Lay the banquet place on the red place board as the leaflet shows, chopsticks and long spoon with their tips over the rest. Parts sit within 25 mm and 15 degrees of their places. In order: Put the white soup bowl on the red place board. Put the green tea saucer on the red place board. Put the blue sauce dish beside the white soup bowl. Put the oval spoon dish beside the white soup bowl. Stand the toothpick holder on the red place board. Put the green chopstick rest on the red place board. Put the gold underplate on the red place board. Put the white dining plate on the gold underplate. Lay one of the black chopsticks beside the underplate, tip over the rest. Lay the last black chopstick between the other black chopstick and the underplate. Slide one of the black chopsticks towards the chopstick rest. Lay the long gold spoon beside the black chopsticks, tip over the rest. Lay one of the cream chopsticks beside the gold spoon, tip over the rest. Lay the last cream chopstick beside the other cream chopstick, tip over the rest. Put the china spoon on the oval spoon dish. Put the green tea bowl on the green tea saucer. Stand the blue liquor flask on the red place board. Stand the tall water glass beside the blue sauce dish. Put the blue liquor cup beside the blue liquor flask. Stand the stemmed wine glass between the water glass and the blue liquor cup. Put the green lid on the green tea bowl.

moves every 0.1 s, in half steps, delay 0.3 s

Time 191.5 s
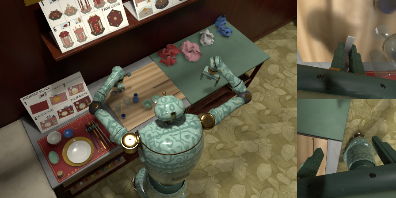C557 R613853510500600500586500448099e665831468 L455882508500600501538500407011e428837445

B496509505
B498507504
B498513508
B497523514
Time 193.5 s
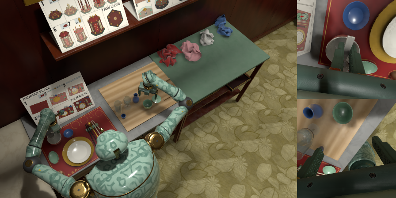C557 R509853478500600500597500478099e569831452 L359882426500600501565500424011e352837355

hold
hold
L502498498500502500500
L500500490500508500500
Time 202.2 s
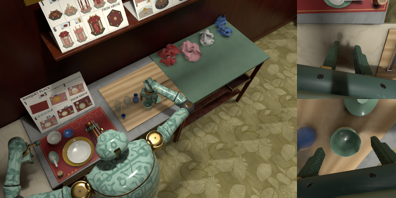C557 R512888491500600500597500478094e572839450 L339862370500600500537500407029e346833303

R498526498
R500526498
R500522500
R500518500
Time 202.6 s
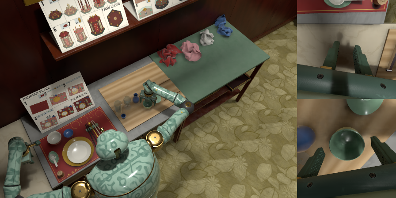C557 R511894490500600500598500479094e572840451 L339862370500600500537500407029e346833303

R500510500
hold
hold
R502500498500500500465
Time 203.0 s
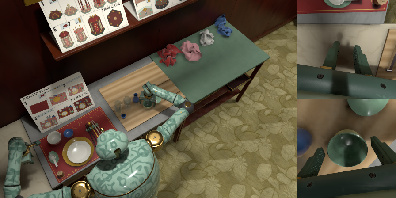C557 R511899490500600500598500479094e572841451 L339862370500600500537500407029e346833303

hold
hold
hold
hold
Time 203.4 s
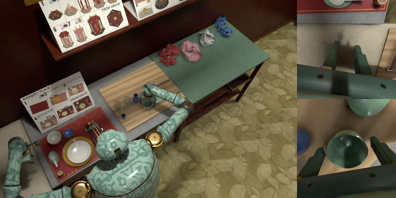C557 R511899490500600500598500479076e572841451 L339862370500600500537500407029e346833303

hold
R490480488
R478460474
R461456453
R445462435e478486518
R437470425
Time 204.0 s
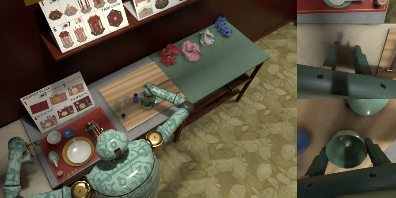C557 R510898489500600500598500479071e572841451 L339862370500600500537500407029e346833303

R433476421
R433484419
R431488419
R431492419496500502500
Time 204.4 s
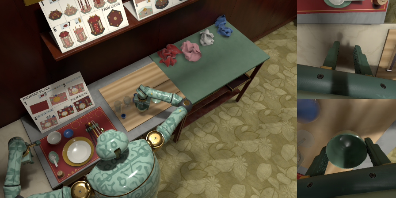C557 R499889477500600501598500479071e568838454 L339862370500600500537500407029e346832303

R431496419
R433500419e417496535
R431502417
R431504417498500500500
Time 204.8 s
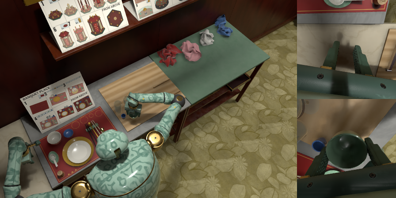C557 R482886458500600500598500478071e552837464 L339862370500600500537500407029e346832303

R431508419
R435516423
R439522429
R453526445
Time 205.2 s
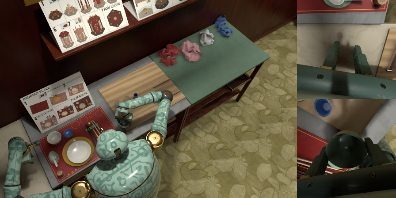C557 R469887443500600501598500478071e535837469 L339862370500600500537500407029e346833303

R471522464
R486514482
hold
R500500498
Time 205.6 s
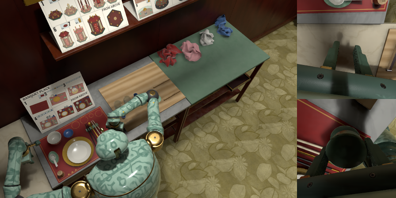C557 R456891429501600501598500478071e514840471 L339862370500600500537500407029e346833303

hold
hold
R502510500
R502520500498502500500
R502522500
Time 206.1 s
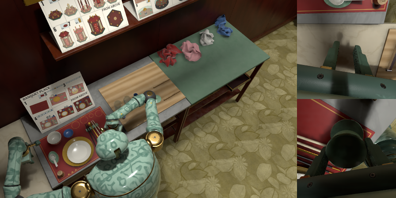C557 R454893426500600500598500478071e511842471 L339862370500600500537500407029e346833303

R500520500
R500518498
R500514498
hold
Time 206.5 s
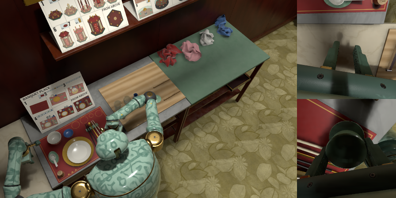C557 R454897427500600499597500478071e512844471 L339862370500600500537500407029e346833303

R500502500500500500519
hold
hold
R502498500
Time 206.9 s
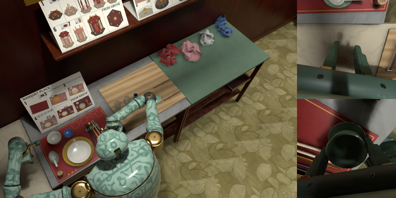C557 R454900426500600499597500477071e512846470 L339862370500600500537500407029e346833303

hold
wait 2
R502474502
R504448508
R514430528502502500500
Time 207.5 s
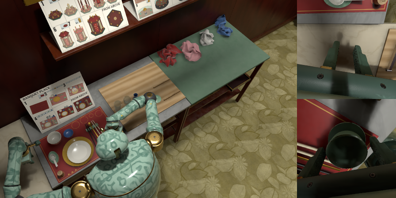C557 R454900427500600499597500477090e512846470 L339862370500600500537500407029e346833303

R523426550502504500463
R529430566500506500500
R535440575500508500500
R537448583502508500500
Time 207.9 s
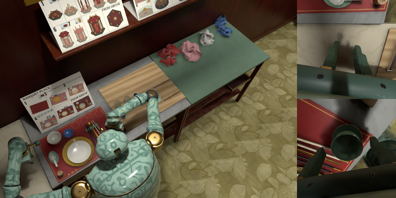C557 R457887433500600500597500476076e518837471 L339862370500600500537500407029e346833303

R539456587502508500500
R539462591502510498500
R539466591502510498500
R542472593502508498500
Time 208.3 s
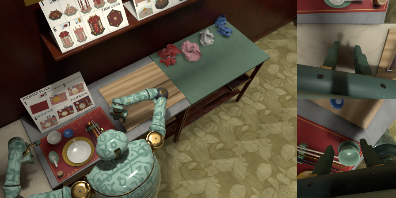C557 R464876448499600500596501471053e530831470 L339862370500600500537500407029e346833303

R544478595502508500500
R544486597502510500500
R544492597502510498500
R542500599502510498500
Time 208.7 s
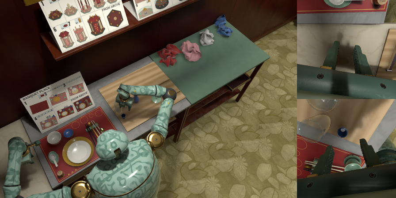C557 R473869467499600500594501465053e543828466 L339862370500600500537500407029e346833303

R542512597502510498500
R539528589502508498500
R535540577502508498500
R525542556
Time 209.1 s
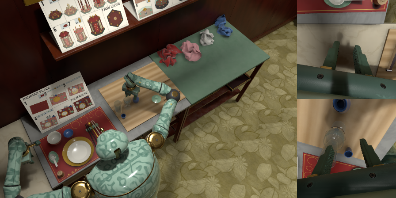C557 R482868488499600499591500458053e549827464 L339862370500600500537500407029e346833303

R515538532
R506524512
R502508504502502500500
hold
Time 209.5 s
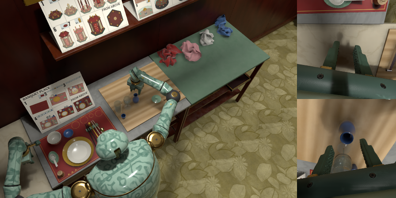C557 R489877503500600499589500455053e549831464 L339862370500600500537500407029e346833303

hold
R502512496
R502526492
R502530494
